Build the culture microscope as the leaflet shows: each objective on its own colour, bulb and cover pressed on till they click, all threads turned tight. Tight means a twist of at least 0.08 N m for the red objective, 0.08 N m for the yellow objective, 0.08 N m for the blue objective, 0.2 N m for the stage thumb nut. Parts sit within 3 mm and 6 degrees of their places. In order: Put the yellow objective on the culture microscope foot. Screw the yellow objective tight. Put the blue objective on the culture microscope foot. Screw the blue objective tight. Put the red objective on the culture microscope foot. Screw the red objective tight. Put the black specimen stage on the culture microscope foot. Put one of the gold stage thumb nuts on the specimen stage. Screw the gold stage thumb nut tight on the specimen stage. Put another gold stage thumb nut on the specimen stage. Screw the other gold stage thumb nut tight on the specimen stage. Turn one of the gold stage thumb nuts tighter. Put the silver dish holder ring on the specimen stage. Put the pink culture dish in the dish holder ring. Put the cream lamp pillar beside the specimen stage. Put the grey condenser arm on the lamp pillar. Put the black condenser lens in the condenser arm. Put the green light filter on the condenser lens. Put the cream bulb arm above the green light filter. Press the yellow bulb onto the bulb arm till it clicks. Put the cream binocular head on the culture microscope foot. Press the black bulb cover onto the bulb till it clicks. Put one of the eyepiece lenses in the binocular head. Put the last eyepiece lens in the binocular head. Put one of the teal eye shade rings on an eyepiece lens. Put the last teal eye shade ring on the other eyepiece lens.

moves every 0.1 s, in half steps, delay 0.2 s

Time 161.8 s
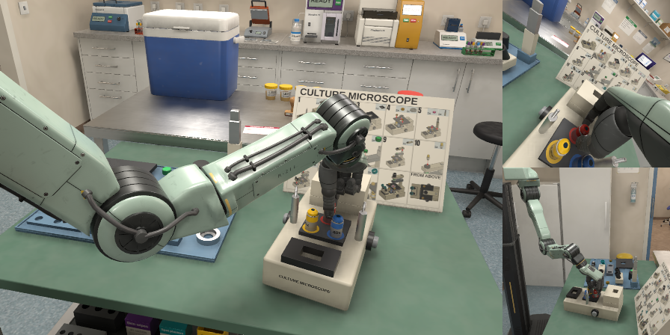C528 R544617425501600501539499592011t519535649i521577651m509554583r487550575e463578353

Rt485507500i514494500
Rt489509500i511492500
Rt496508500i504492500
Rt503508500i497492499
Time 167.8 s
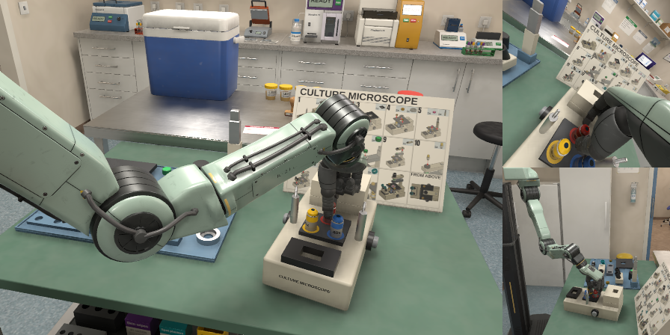C528 R544617425501600501539499592014t519533649i523579650m509554583r487550575e463578353

Rt495508500i505492500
Rt502509500i498492499
Rt507509499i495492498
Rt507505499i495494498
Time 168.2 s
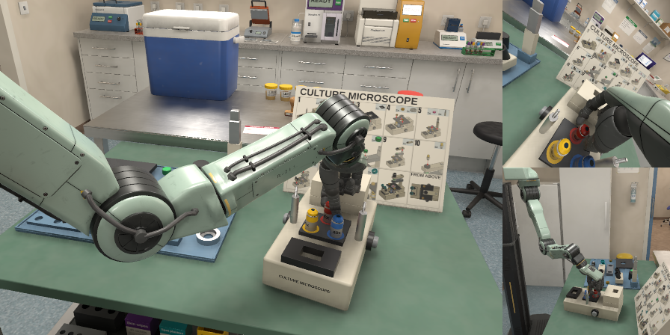C528 R544617425501600501539499592003t503540649i538571650m509554583r487550575e463578353

Rt506502499
Rt506502500i496496498
Rt507502500i495496498
Rt508503499i494496498
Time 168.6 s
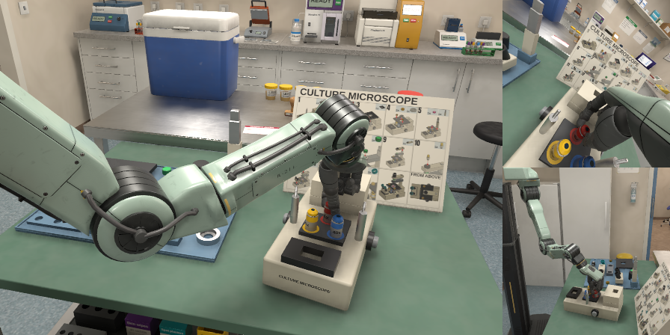C528 R544617425501600501539499592000t507544649i534569650m509554583r487550575e463578353

Rt510503499i494496498
Rt510504498i494495497
Rt510506498i494494498
Rt509507498
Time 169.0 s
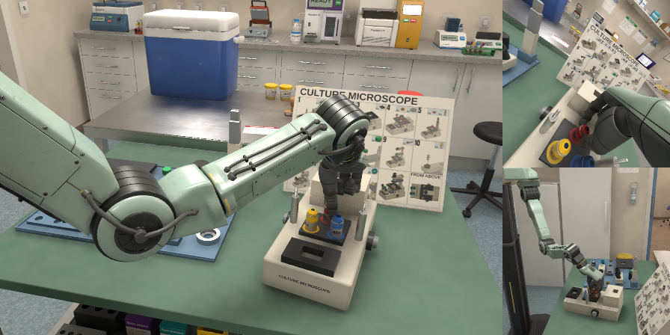C528 R544617425501600501539499592005t511539649i528573651m509554583r487550575e463578353

Rt505499500i497500500
Rt502497500i499502500
Rt501495499i499504499
Rt498497499i502503499
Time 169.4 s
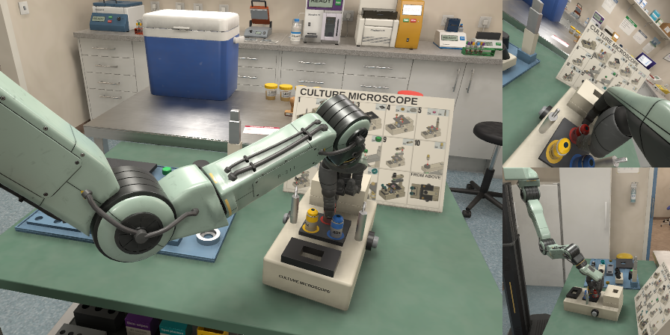C528 R544617425501600501539499592009t519537649i521575651m509554583r487550575e463578353

Rt492500500i508501500
Rt486505500i513496500
Rt486508500i514492500
Rt491508500i508492500
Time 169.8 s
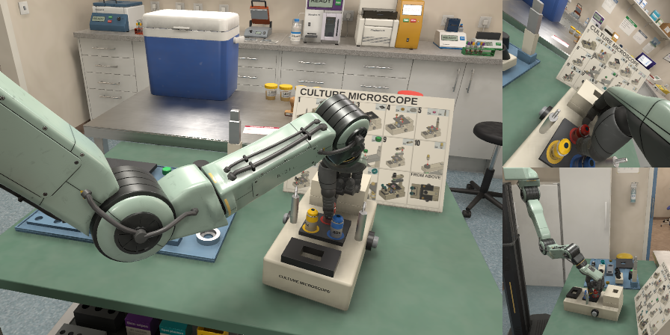C528 R544617425501600501539499592015t516533648i524579650m509554583r487550575e463578353

Rt499508500i501493499
Rt505509500i496492499
Rt507508499i495492498
Rt507503500i496494499
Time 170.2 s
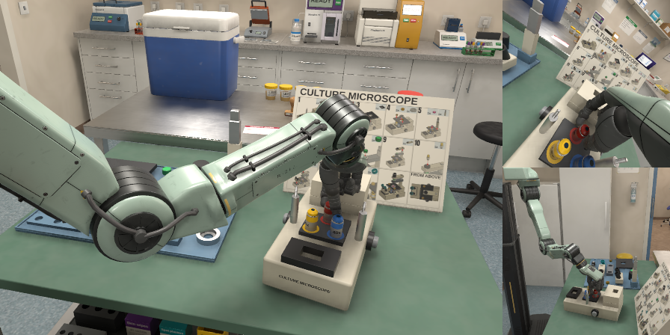C528 R544617425501600501539499592001t503542649i537570650m509554583r487550575e463578353

Ri496496499
Rt507502500i495496498
Rt508502499i494496498
Rt510503498i494496497
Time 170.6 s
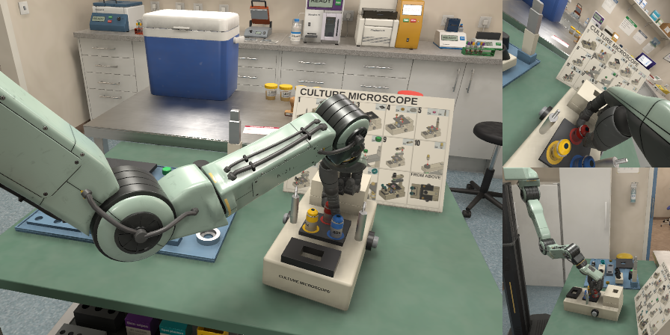C528 R544617425501600501539499592000t507544649i534569651m509554583r487550575e463578353

Rt511504498i494495497
Rt510505498i494494497
Rt510506498i495494498
Ri497493498
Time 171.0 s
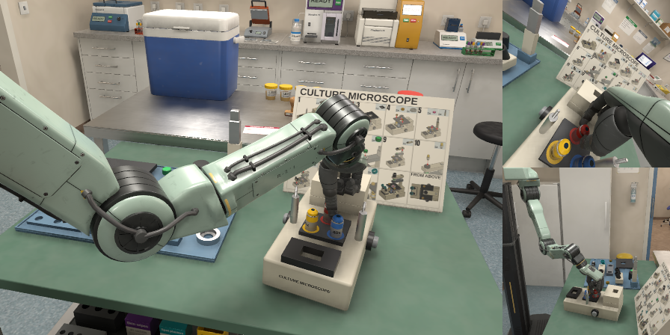C528 R544617425501600501539499592006t512539649i527573650m509554583r487550575e463578353

Rt503498500i498501500
Rt501495500i499504500
Rt500496500i501504500
Rt495498500i506502500
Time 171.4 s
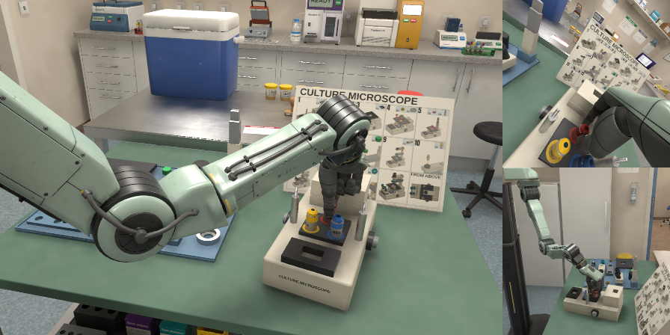C528 R544617425501600501539499592009t519536649i521575650m509554583r487550575e463578353

Rt488503500i512498500
Rt485507500i514494500
Rt489509500i510492500
Rt496508500i503492500
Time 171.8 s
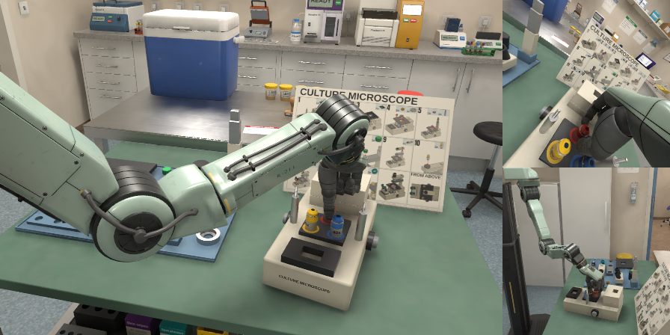C528 R544617425501600501539499592014t514533649i528578650m509554583r487550575e463578353

Rt503508500i497492499
Rt507508499i495492498
Rt507505500
Rt506503499i496495498
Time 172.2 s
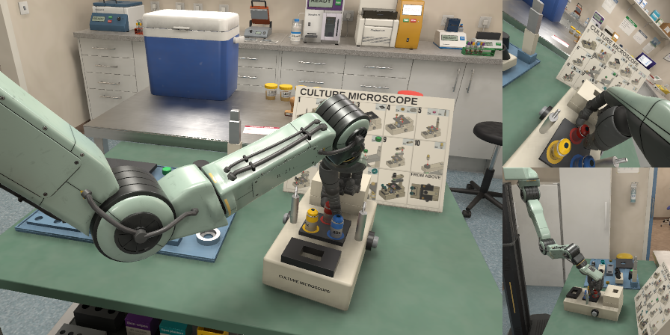C528 R544617425501600501539499592000t504543649i536569650m509554583r487550575e463578353

Rt507502499i496496498
Rt508502499i495496498
Rt509503499i494496498
Rt510504499i494495498
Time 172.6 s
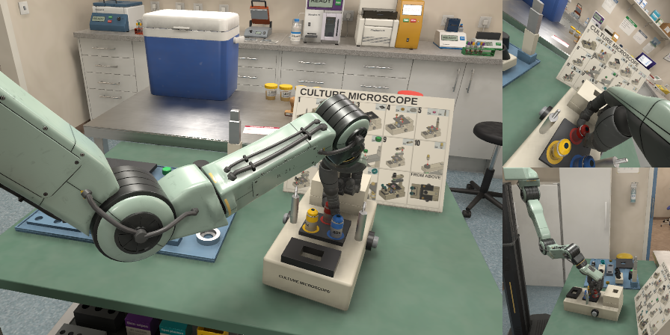C528 R544617425501600501539499592001t507543649i533570650m509554583r487550575e463578353

Rt511505498i494495497
Rt510506498i495494497
Rt509507498i496493498
Rt504499500i497500500
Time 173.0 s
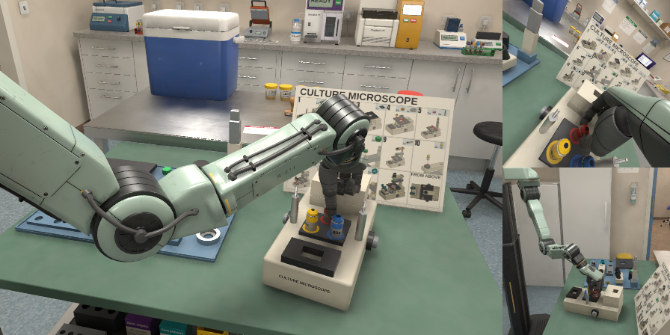C528 R544617425501600501539499592007t514538649i526574650m509554583r487550575e463578353

Rt502496500i499503500
Rt501495500i500504500
Rt497497500i503503500
Rt490501500i509500500
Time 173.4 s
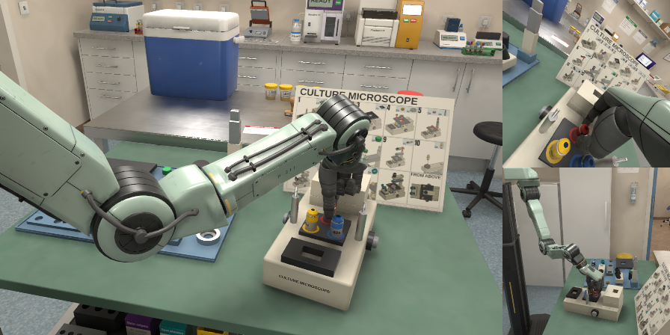C528 R544617425501600501539499592011t519535649i521576650m509554583r487550575e463578353

Rt485506500i513495500
Rt486508500i513492500
Rt493508499i506492499
Rt501508500i500492499
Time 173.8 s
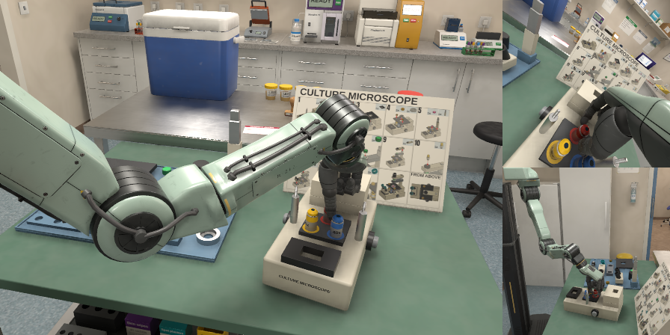C528 R544617425501600501539499592012t510535649i531577650m509554583r487550575e463578353

Rt506509499i495492498
Rt507508499i495492498
Rt506503500i496495499
hold
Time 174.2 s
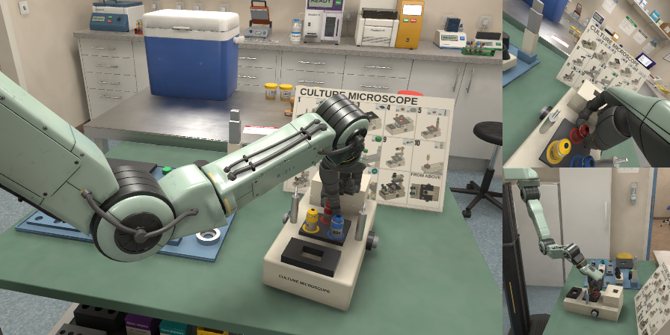C528 R544617425501600501539499592000t505545649i536568650m509554583r487550575e463578353

Rt506503500
Rt506504500i497495498
Rt507504499
Ri497495498
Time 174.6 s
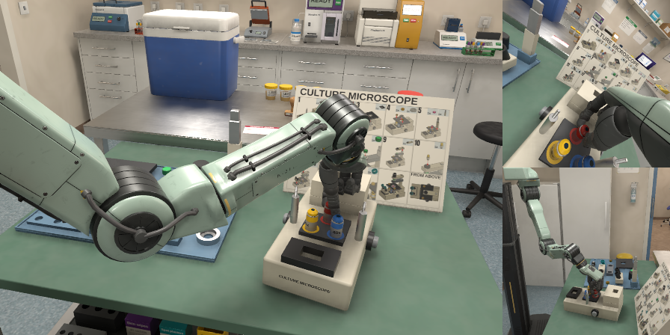C528 R544617425501600501539499592000t506543649i534570651m509554583r487550575e463578353

Rt506504499i497495498
hold
Rt506505499
Rt502504499i499495498
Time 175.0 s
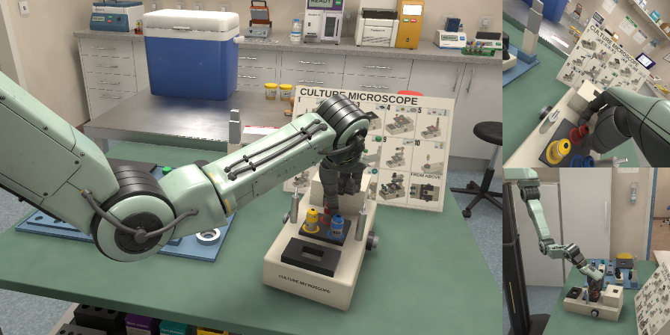C528 R544617425501600501539499592002t508541649i532571651m509554583r487550575e463578353

Rt499499500i502500499
Rt497496500i503503500
Rt499496500i501504500
Rt504494500i496505500
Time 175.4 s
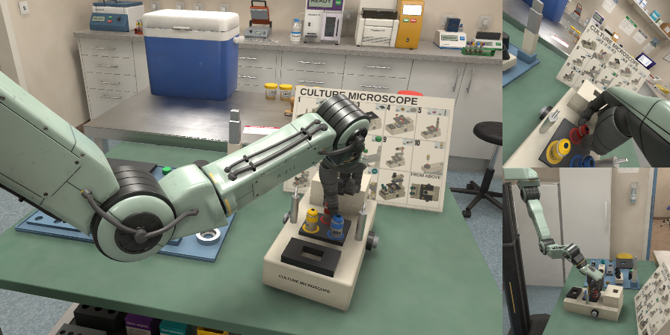C528 R544617425501600501539499592004t508540649i532572650m509554583r487550575e463578353

Rt509495500i491505500
Rt511496500i489503500
R500500500t499501500i501500500
Rt501500500i498501500m500499504r500499502
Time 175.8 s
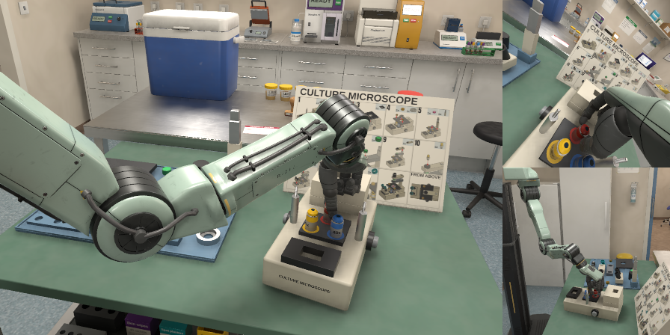C528 R544617425501600501539499592013t512534649i529578650m509554583r487550575e463578353

Rt503499500i496501500m499499505r500498505
Rm499499505
Rt503507500i497497500
Rt501506500i499495500
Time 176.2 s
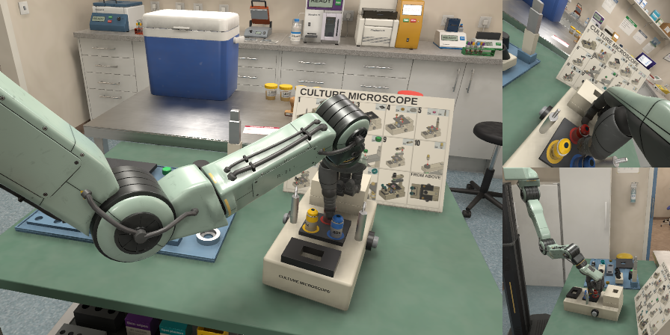C528 R544617425501600501539499592014t516533649i523579650m508553587r487549577e463578353

Rt501506500i500494500
Rt501500500i501494500
Rt501505499i501496499
Rt501510497i501492497m500500497r500500497
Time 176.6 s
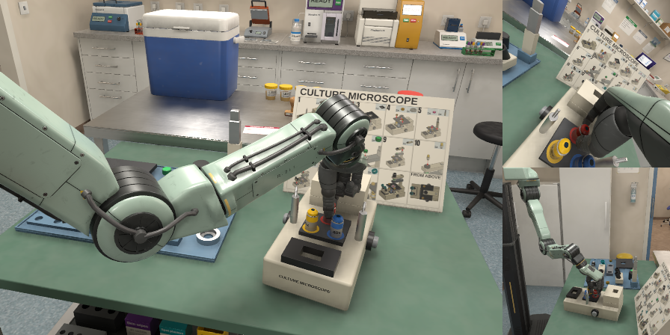C528 R544617425501600501539499592009t519537649i521576651m508553589r487548580e463578353

Rt501514496i501489496m500500496r500500496
Rt501514496
Ri502489497m500500496r500500496
Rt501512497m500500496
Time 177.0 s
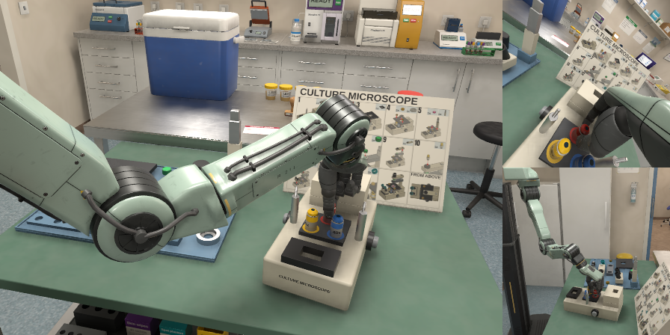C528 R544617425501600501539499592007t519538649i521575650m508553586r487548577e463578353

Rm500500496r500500497
Rm500500496r500501497
hold
Rm500500497r500501497
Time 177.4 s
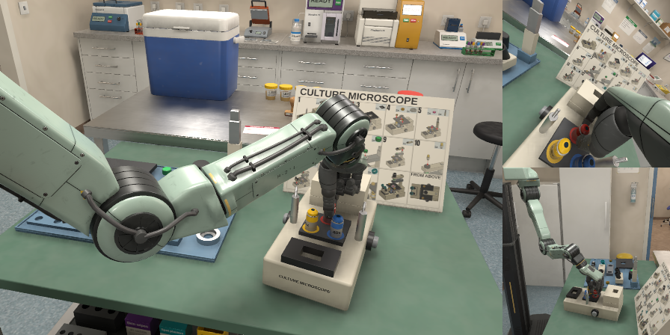C528 R544617425501600501539499592007t519538649i521575650m508553582r487548573e463578353

Rm500500497r500501497
hold
Rm500501498r500501498
hold
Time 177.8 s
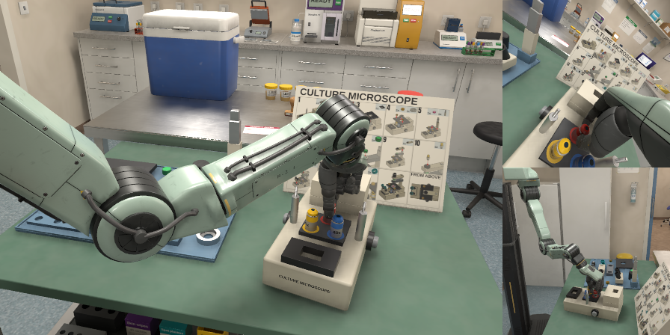C528 R544617425501600501539499592008t519538649i521575650m508553578r486550569e463578353

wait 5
Rt501506498i501494498m500500501r500500501
Rt500496500i500504500m500500503r500499502
Rt498496500i502504500r500499503
Rt492498500i507502500m500500503r500499503
Rt487503500i512497500m500500503r500500503
Rt486508500i514493500
